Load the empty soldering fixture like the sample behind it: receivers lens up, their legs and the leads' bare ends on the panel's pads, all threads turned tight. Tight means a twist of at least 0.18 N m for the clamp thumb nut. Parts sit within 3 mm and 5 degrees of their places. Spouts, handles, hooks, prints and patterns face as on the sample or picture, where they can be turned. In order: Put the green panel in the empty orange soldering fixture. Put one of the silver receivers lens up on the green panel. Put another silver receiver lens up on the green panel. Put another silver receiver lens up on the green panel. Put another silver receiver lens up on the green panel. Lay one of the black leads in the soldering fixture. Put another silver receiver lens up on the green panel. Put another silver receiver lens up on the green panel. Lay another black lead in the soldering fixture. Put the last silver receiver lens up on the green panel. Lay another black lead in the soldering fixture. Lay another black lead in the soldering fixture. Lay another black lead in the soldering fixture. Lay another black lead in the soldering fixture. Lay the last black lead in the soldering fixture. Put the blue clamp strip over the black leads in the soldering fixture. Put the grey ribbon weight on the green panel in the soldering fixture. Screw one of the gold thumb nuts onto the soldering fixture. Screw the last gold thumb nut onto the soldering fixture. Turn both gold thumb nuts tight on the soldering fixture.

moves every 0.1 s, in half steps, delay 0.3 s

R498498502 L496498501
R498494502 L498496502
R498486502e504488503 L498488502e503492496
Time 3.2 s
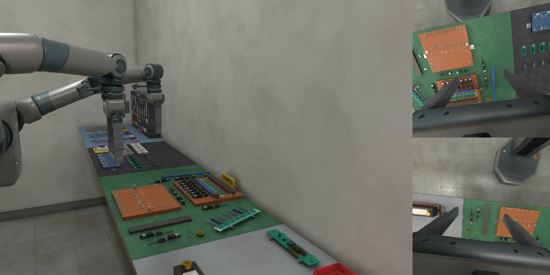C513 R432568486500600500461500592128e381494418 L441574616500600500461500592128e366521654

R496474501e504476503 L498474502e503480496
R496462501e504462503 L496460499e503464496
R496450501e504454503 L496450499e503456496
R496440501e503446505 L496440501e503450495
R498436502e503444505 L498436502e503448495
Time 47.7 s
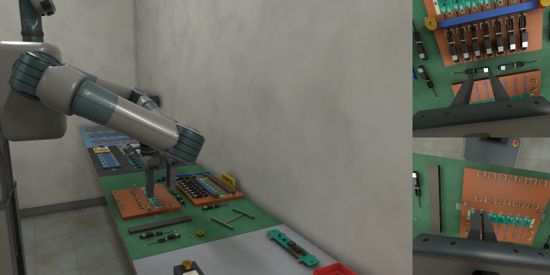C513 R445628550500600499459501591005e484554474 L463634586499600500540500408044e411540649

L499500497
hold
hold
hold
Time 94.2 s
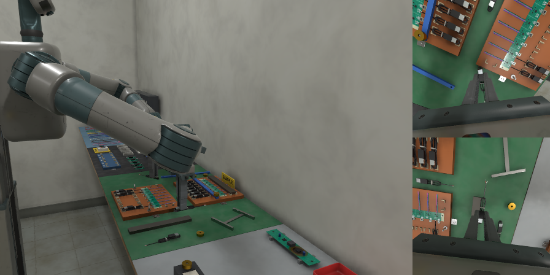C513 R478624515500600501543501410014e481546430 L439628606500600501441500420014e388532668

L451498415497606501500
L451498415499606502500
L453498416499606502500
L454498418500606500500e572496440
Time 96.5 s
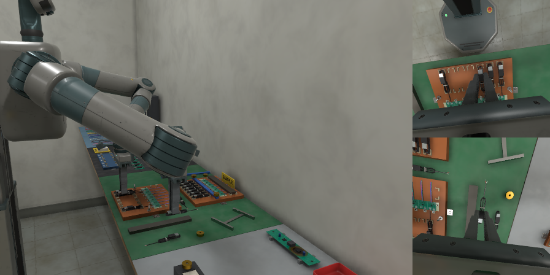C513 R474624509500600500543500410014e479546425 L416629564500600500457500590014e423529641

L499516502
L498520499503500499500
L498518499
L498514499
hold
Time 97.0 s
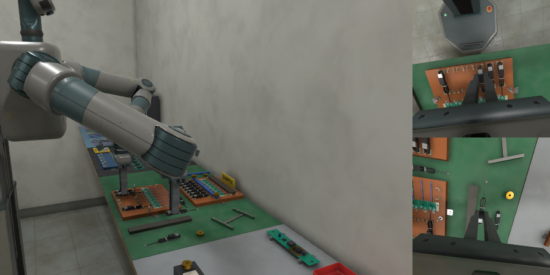C513 R474624509500600500543500410014e479546425 L416631564500600500458500591014e422531641

L497502501498500499510
L497500501498500499504
R495498502
R488498508
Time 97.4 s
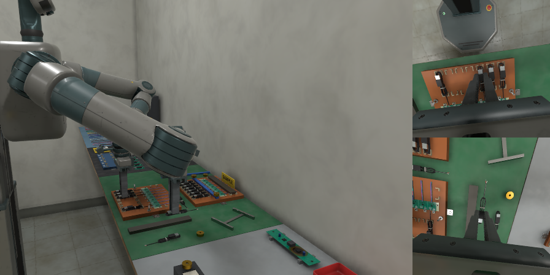C513 R474624509500600500543500410014e479546425 L416634564500600501457499590014e422532640

R475498516 L497496501
R454498530 L497486501
R431498546 L499472502
R407498565 L503456510e503458508
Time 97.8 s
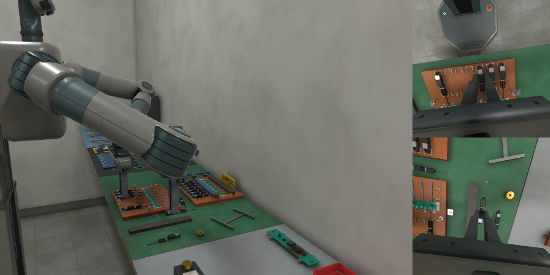C513 R473624510500600500543501410014e479546426 L416634564500600500457500590018e422532640

R386498580 L508446523e497442520
R371498590 L523456547e479438539
R368498593 L536474574500500500526e461436556
R372498588 L550490603e441440570
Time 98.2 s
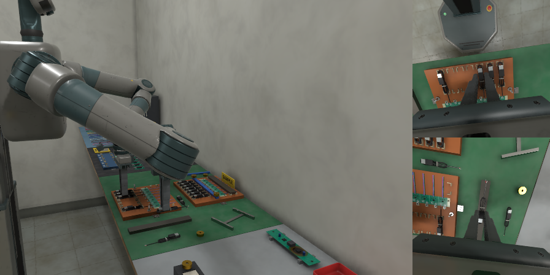C513 R463624517500600500543500410014e481551434 L416630564500600501457500590018e422529641

R383498581 L563496625e419454582
R404504566 L569498638e405470586
R426514549 L572498641e409474574
R454524530 L572498641
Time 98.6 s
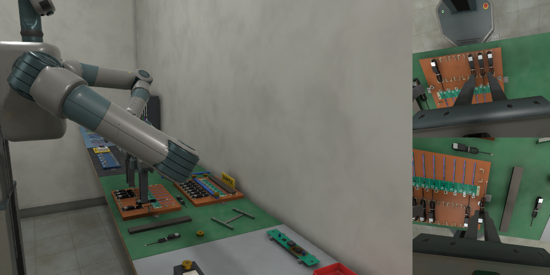C513 R440624533500600500543500410014e480562458 L422624576500600501457500590044e417518650

R477528515 L574496638e431488546
R490522503 L568496625e438504538
L556498605
L539498577500502500500
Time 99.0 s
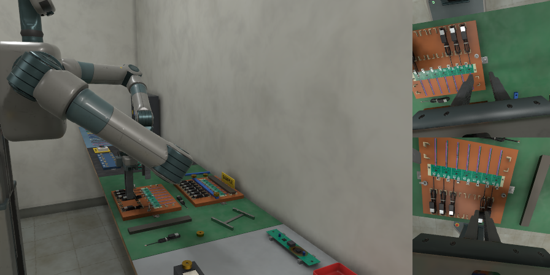C513 R426627543500600500543500410014e474570475 L437624604500600500457500590044e398511666

L526498549
L514498525
hold
hold
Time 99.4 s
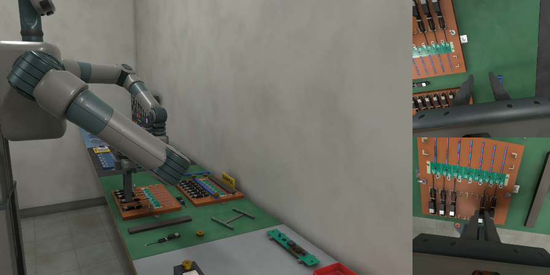C513 R425629544500600500543500410014e473571475 L446624622500600499458500591044e391512670

hold
hold
hold
hold
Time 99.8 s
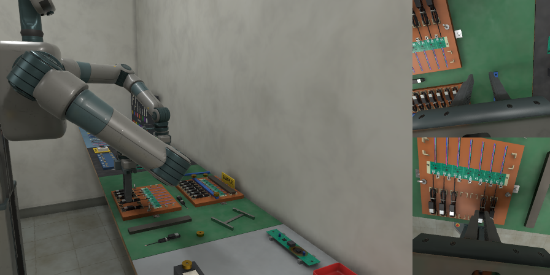C513 R425629544500600500543500410014e473571475 L447624624500600500458500591044e391512670

L500496496
R500500496
hold
L500498496
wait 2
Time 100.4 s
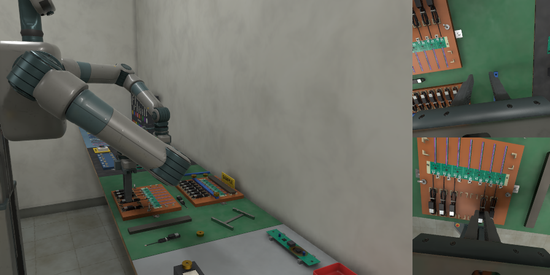C513 R425629544500600500543500410014e473571475 L447624624500600500458500591044e391512670

R501502498499500497500
R501506498
R501514498499500497500
R499520497
R499518497501500498500
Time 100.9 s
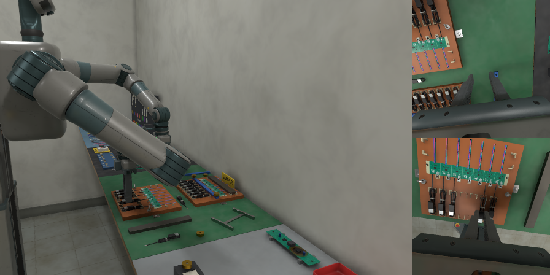C513 R425630543500600500543500410014e473571474 L448624624500600500458500591044e391512669

R499514497 L500498496
L503498486
R499502497500500500510 L511498472
R499500497500500500504 L523498445
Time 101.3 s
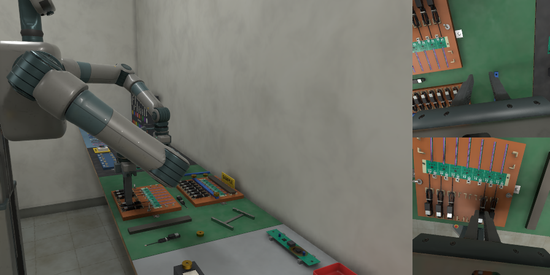C513 R425633543501600499543499410014e472572475 L448624624500600500458500591044e391512669

L536498417
L550496386e593508437
R501496498 L560498367
R501486496 L566498356
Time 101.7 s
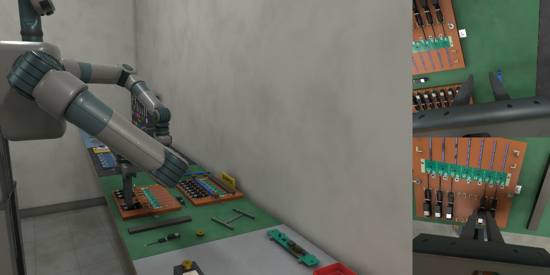C513 R425634543502600499543499410022e472573474 L449624620500600500458500591044e395513668

R505478493e511482500 L567498354
R514478480 L563498359
R531484463500498500509 L557504370
R557492434 L545524395
